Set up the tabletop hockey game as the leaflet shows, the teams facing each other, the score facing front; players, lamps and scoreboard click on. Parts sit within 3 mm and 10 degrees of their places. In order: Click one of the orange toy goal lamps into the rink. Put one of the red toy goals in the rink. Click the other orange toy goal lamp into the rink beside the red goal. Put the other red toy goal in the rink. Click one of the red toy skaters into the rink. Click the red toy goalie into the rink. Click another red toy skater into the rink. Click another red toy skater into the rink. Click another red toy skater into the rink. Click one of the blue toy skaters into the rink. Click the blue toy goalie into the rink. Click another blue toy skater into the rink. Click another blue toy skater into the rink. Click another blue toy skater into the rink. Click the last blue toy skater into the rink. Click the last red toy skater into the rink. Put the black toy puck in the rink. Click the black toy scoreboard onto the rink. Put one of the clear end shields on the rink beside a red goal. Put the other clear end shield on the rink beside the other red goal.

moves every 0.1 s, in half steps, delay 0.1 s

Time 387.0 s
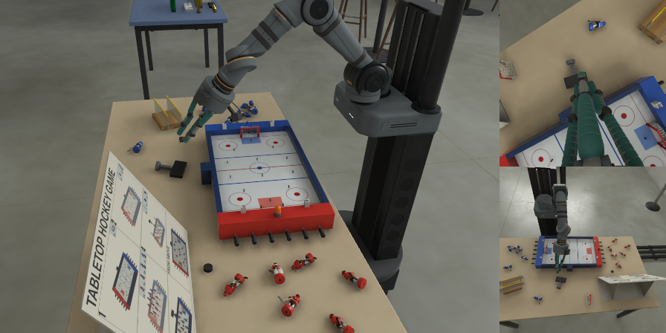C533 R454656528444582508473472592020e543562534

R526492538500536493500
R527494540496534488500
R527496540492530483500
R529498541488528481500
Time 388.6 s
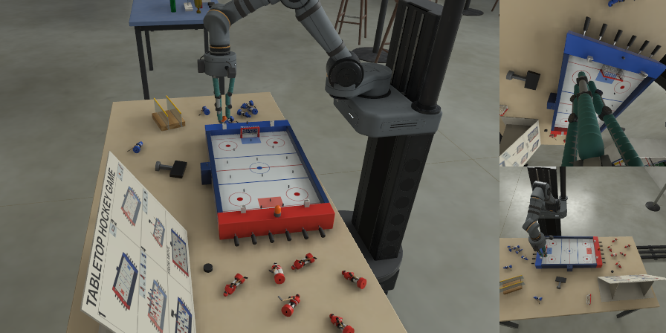C533 R481653558504599487540510591020e533557560

R528500534480520477500
R527502532480520477500
R527504532479520478500
R527504532478520477500
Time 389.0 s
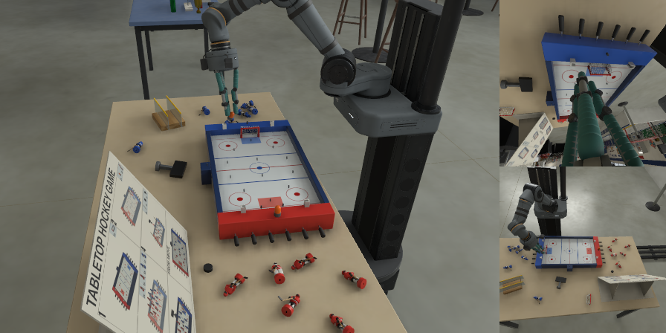C533 R487654565516594470555517582020e528559572

R527504532478518477500
R527506532479518478500
R526508531480520477500
R524510529480520477500
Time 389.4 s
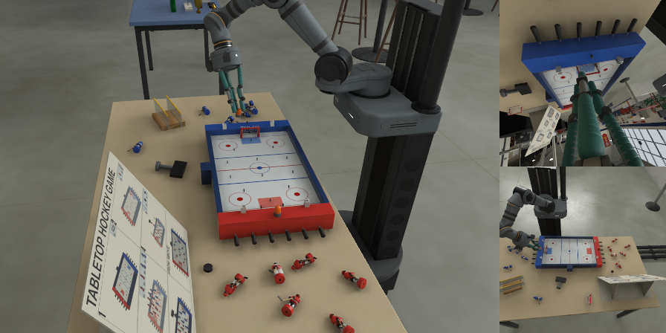C533 R493655572524584451569520569020e523563586

R522514529479518478500
R522518526480518480500
R517522520485514484500
R511524514492508489500
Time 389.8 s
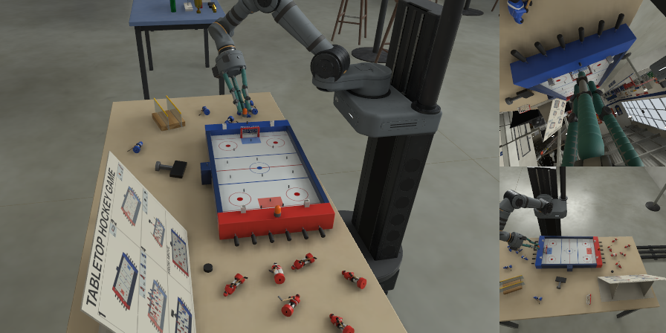C533 R498658577528571435581518555020e519569600

R506520508496504495500
R502514503
R502508499
hold
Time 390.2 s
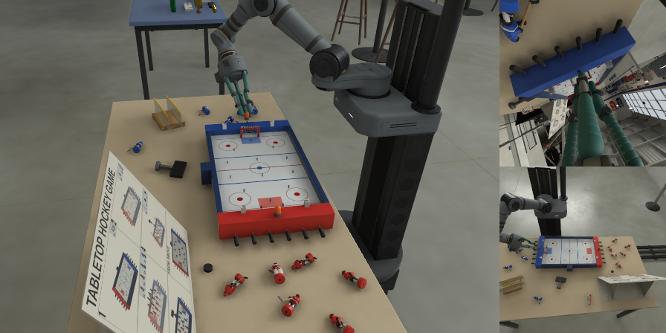C533 R500662579529568432583517552020e517574605

hold
hold
hold
R501504502
R504508502500500503500
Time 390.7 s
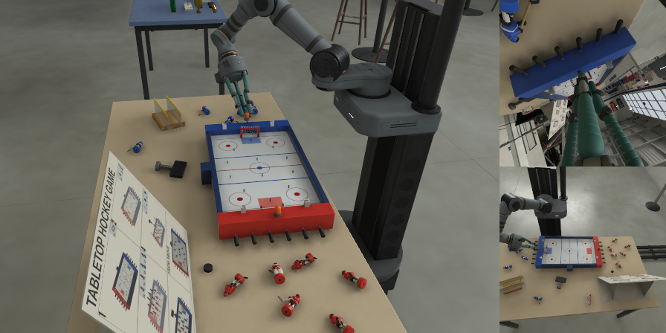C533 R500662579529568433583517553020e517574604

R504510502
R501510502
R500510500
R498510501
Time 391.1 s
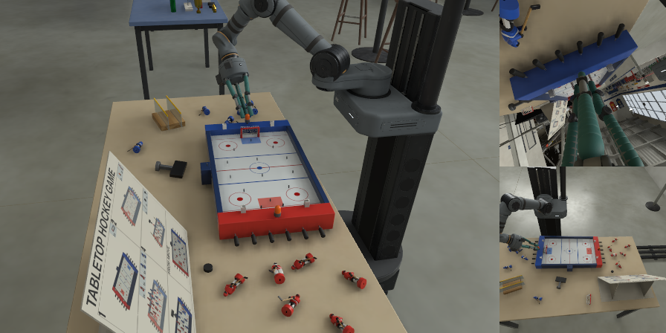C533 R500664579528568432583518552020e517574605

R500510500
R500508500
R500506500
R500508500
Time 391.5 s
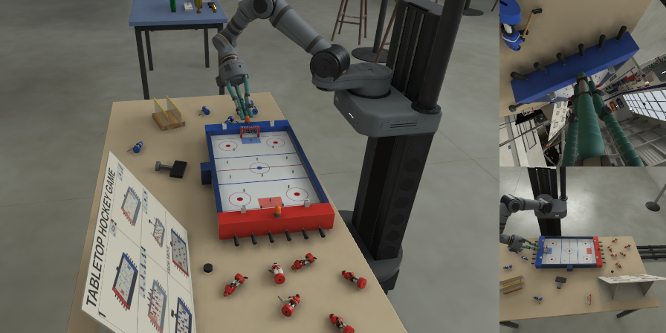C533 R500666579528568432583518552020e516575605

R500510500
R500512500
R500514500
R497502500500500500500
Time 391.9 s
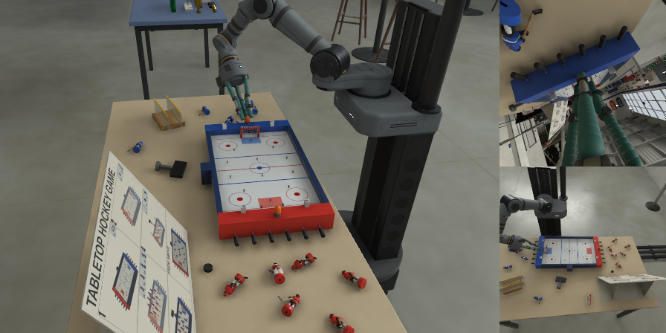C533 R500666579528567431583519552020e516576606

R500502500503500500500
hold
hold
hold
